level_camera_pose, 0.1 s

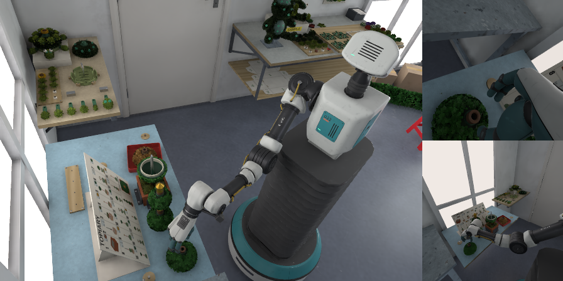R 14 1073 507, 0 100 0, -60 0 -80, 48, tips 15 15 124, 23 78 126, 7 78 125, -10 40 66, -22 38 59. Base. Camera 1197, 8 71 70, 99 -11 0
R503768377500600500440500420048t500500500i500500500m500500500r500500500l500500500 B500500500

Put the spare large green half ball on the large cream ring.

R503770377500600500439500420048i500500499
